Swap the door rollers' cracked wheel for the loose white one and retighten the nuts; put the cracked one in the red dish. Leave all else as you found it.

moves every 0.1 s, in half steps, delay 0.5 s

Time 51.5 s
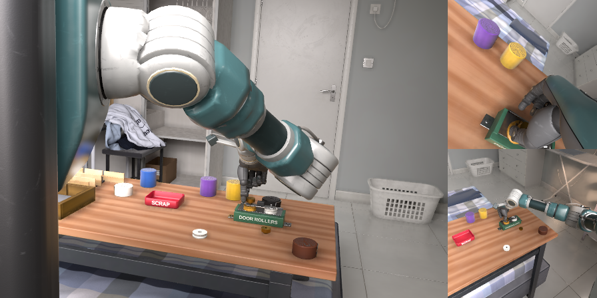C511 R520592540500600499523501597018t516523624i516568626m506544575r490540566l479539559e537542434

R512500437t482498500
R500498444t480498500
R478498481t494501499
R469500506t502501500
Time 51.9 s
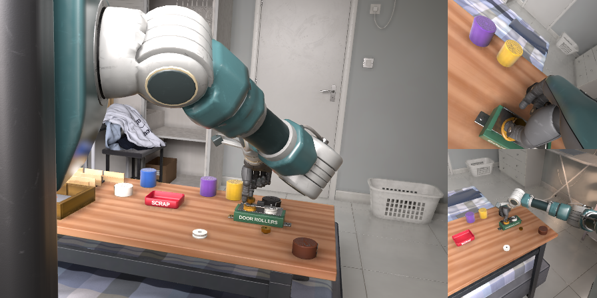C511 R523592538499600500522500597017t527524624i515570625m506544575r490540566l479539559e540542432

R463500510t505501500
R455498501
R455498495i502494499
R472498505i503490499
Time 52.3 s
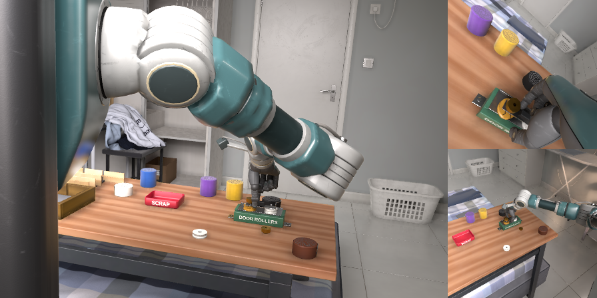C511 R527592529500600500524500597021t510522624i515572626m506544575r490540566l479539559e546540425

R498500525i502492499
R523500525i500499500
R535500507
R530496494
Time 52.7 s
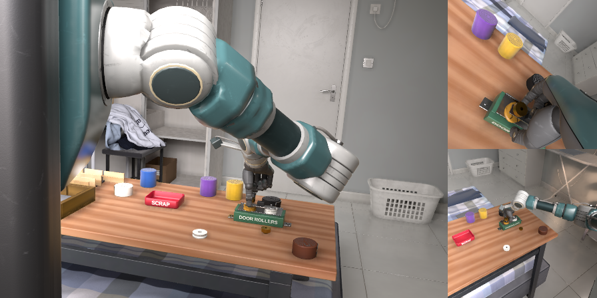C511 R520592531500600500524500597023t514523624i514578626m506544575r490540566l479539559e543542428

R513498493i499501500
hold
hold
hold
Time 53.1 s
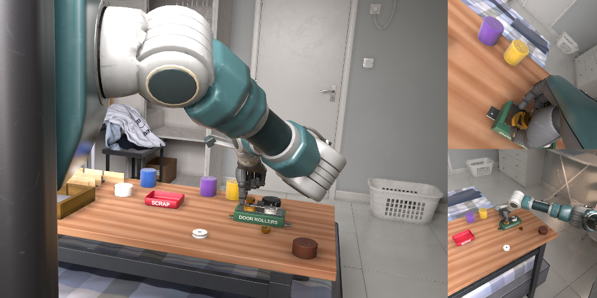C511 R520592535500600500523500597019t515523624i516569625m506544575r490540566l479539559e541542430

Rt500501500
Rt500504500i500496500
hold
Rt500504500
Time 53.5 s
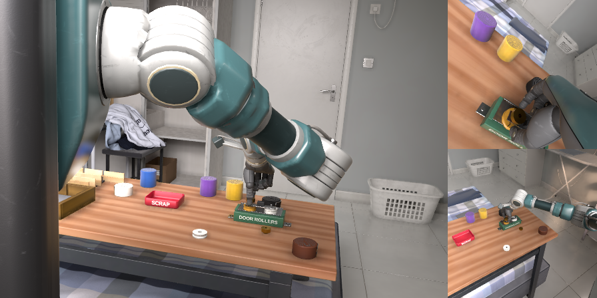C511 R524592534500600500523500597019t515523624i515570625m506544575r490540566l479539559e542541430

Rt500504500i500496500
Rt500499500i500496500
Ri500496500
Rt500503500i500498500
Rt501509498i501493498m500500498r500500498l500500499
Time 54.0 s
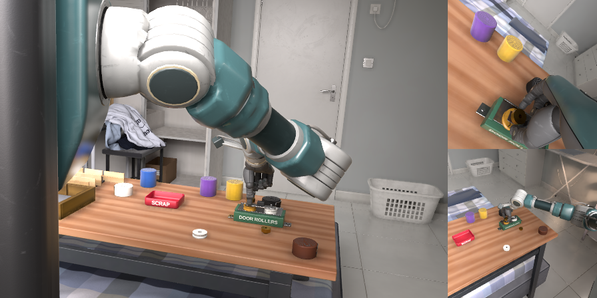C511 R524592534500600500523500597014t515526624i515567625m506544575r490540566l479539559e542541430

Rt501511498i501492498m500500497r500500497l500500497
R499498496500498500500t501509498m500500497
R498498499500474500500t500510498i501491498m500500497r500500497
R498498499500440500500m500500497r500500497l501501498e520474499
R498496499502422499500i502490497m500500497l501501498
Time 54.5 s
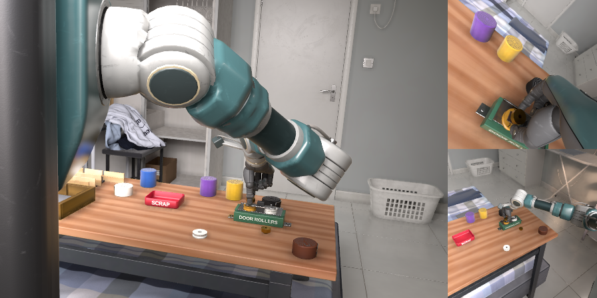C511 R524592534500600500523500597013t515526624i515565626m506544575r490540566l479539559e542541430

R499496498502420499500i502489497m500500497r500500497l501501498
R498496499500420500500t498511497i502488496m500500497l500500498
R496494499502436499500t496513496i502486495m500500497r500500497l500500498
R495492497502464501500t495514496i503484495m500500497l500500498
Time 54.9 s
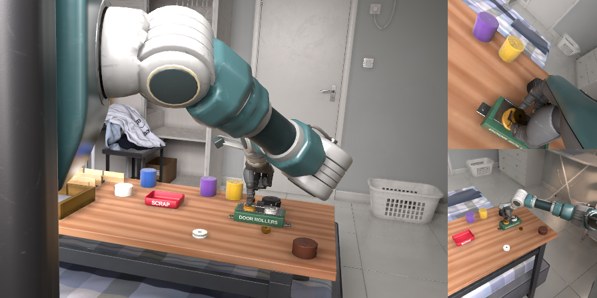C511 R524592534500600499510501599011t515528624i515564625m506544571r490540562l479539556e544539429

Rt493515495m500500497r500501498l500501498
hold
Rt492515495m500501498r499501499
hold
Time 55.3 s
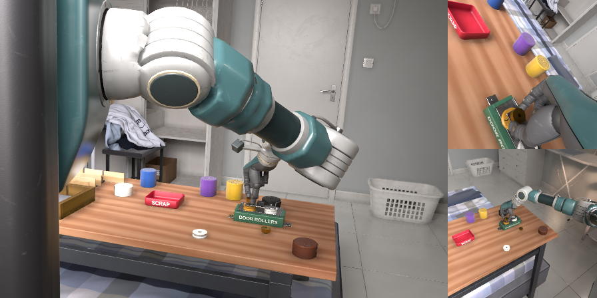C511 R524592534500600499456501590010t520529624i515564625m507544567r490540559l479540554e543536432

R499496498499500498500
R499498498t503512497i502487496r500501499l500501499
Rt504507499i501492498
Rt504506499i500493498r500502499
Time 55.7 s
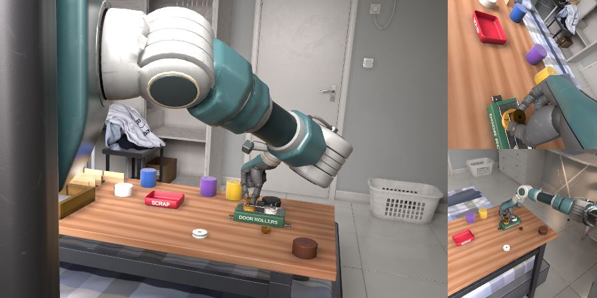C511 R523592534499600500447499585010t518529624i516563625m507544564r491541557l479541552e543536433

R499490496500502500500m500500501r500501500l500499501
R497478495500506500500i500494498
R495468483500514500500r500500501
R491468467500524500500
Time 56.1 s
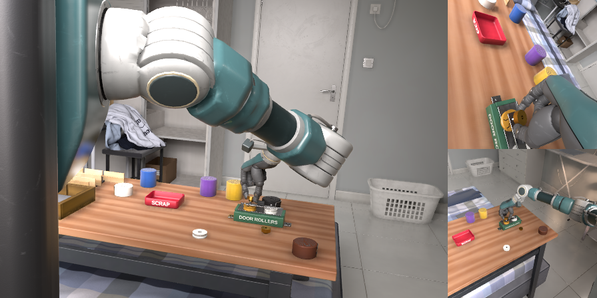C511 R523591535500600500447500585010t511529624i517563625m507545563r490542556l478542551e543536433

R489478451500534500500t502508498i501492498
R485488444500538500500t502510498i501491498
R485502442500538500500t502511497i502489497m500500499r500500499
R484514448500538500500t502513497i502488496l501501499
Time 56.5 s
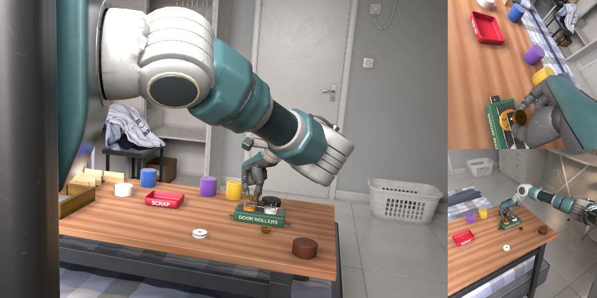C511 R523589534500600500450500587012t514528624i515564625m507545564r490543556l478541552e545535431

R489532459498538501500t502514496i502486495
R493546473499538502500t502515496i502485495
R494556483501538502500t502516496
R496556491500538500500
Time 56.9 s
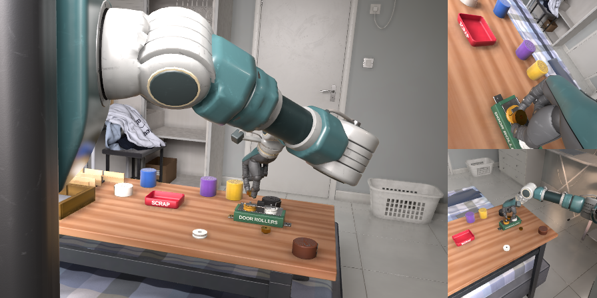C511 R522585524500600500472500596011t514528624i515564625m507545564r490543557l478541552e554532421

R498550494500534500500
R499542496500528500500
R499536496500518500500
R498532499
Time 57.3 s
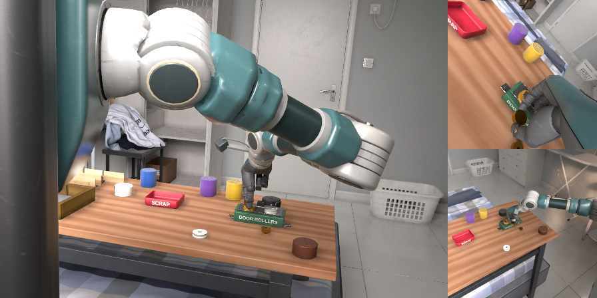C511 R520593517500600500499500600011t514528624i516563625m507545563r490543556l479542551e554535416

R499520498
R499514496
Rt504516495
hold
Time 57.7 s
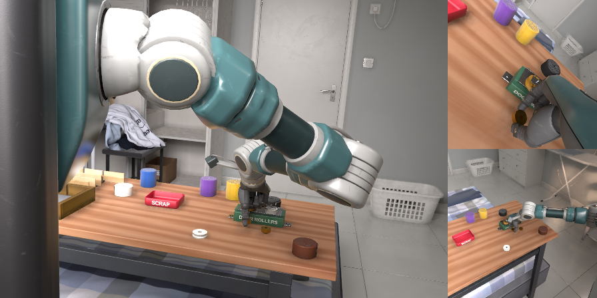C511 R520603516499600500522500598011t514529624i516563625m507545563r490543556l479542551e550542417

Rt503514496i501488496
R497506497t501506499i500495499
R497496497t500500501i500501500
R499476496t500499500
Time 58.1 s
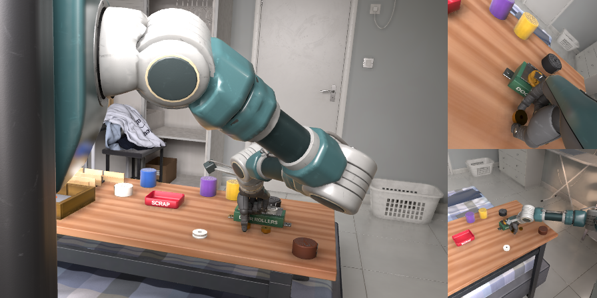C511 R520605516499600500523500597011t514528624i516563625m507545563r490543556l479542551e549543417

R499452498501500498500t500498500i501502500e515474500
R501422504503500497500t500498500i500502500
R505408511506498498500t500496500i500504500
R523424533506498498500i500503500m500500502r500499501l500499501
R540456558506500498500t501497500i500503500m500499506r500497503
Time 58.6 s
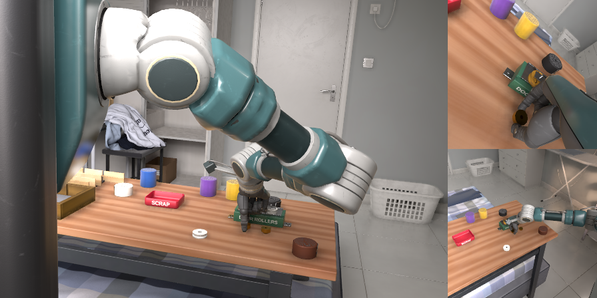C511 R520605516499600500523501597013t514527625i516564625m507545563r490543556l479542551e550542417

R544492567506500498500t501499500i499502500r500498506l501498505
R539518560506500498500m500500506r500499504l500499503
R524532537t501500500m500500506r500500503l500500504
R509536512r500500502l500499504
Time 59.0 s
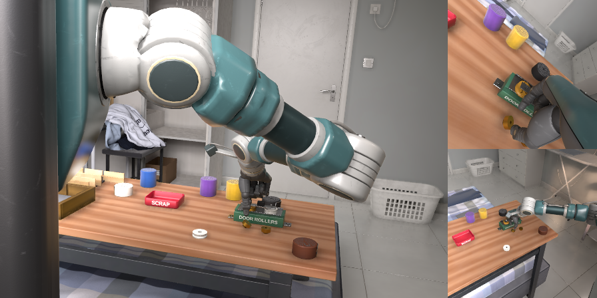C511 R521589518501600503523497597017t513524625i516568625m507545563r490543556l479542551e553536418

R499526498502500499500m499500502
Rm499500501r500500502l501499503
Rr500500502
Rm500500501r500500502
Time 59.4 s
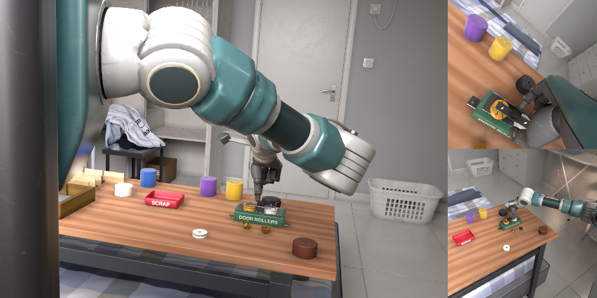C511 R530589532501600506523494597020t514522625i515570625m507544570r490540561l479540555e548538425

R498500499t500502500r500500502
Rt500506500i500497500
hold
Rt500505500i500496500
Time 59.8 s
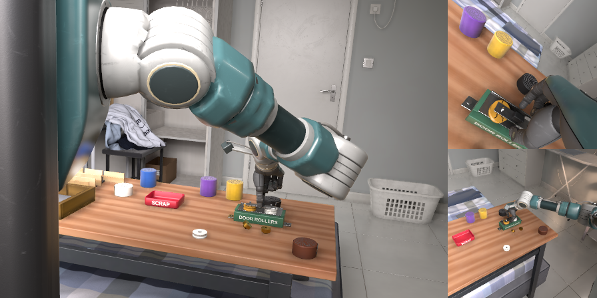C511 R531593532502600507523493597020t515522625i515570625m506544573r490540564l479539559e547539425

Rt500505500i500496500
Rt500504500
Rt500504500i500496500
Rt500505500i500496500
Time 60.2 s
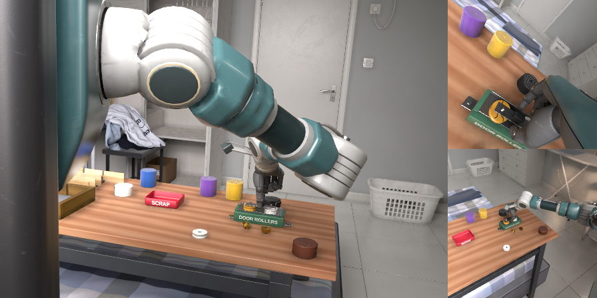C511 R531593533502600507523493597014t515527625i515569625m506544574r490540566l479539559e547539425

Ri500496500
Rt500505500i500496500
Rt500505500i500496500
Rt500500499i500496500
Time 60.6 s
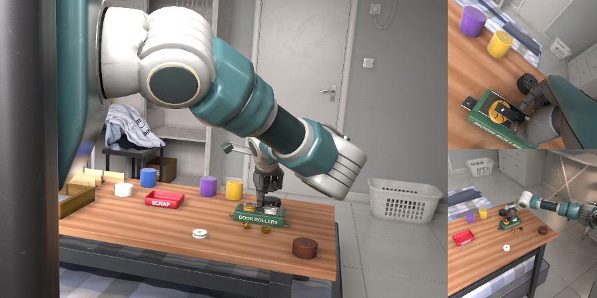C511 R531593533502600507523493597008t515532625i515565625m506544574r490540566l479539559e547539425

R499498498t500499499i501495500
Rt500505498i500497499
Rt501511498i501494498m500500498r500500498l500500498
Rt501515496i501493497m500500497r500500497
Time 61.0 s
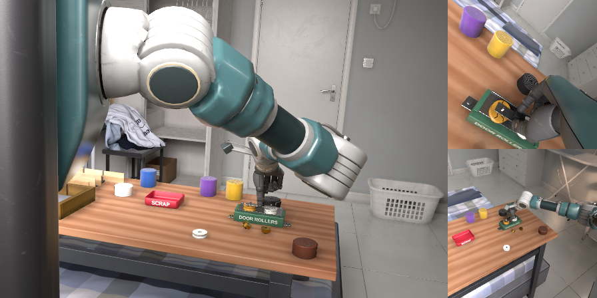C511 R531593532502600507523493597001t515536625i516560625m506544574r490540566l479539559e547539425

Rt501513497l501500497
R498488499i502491497m500500497r500500497
R498478499t501511497m500500497r500500497l501501497
R496466486m500500497
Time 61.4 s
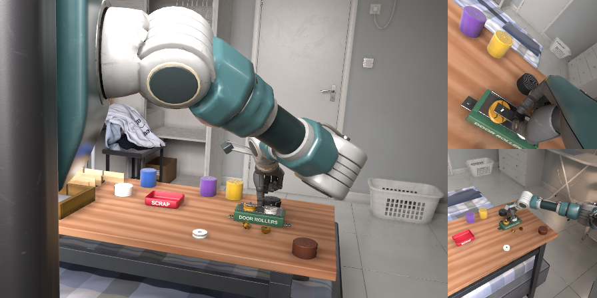C511 R531593533502600507523493597000t515536624i516558625m506544574r490540565l479539559e547539425

R492462471m500500497r500500497l500500498
R486468440m500500497r500500497l500500498
R479478410
R475490391m500500497r499501498l500501498e552454431
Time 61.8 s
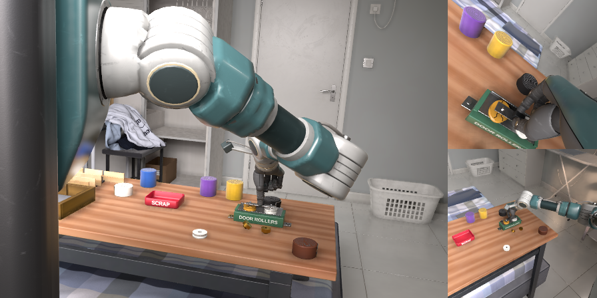C511 R531591532502600506523493597000t515537625i516559625m506544570r490540562l480539556e547539424

R475500389
R477528403
R482558422m500501498r500501499l500501499
R487574450
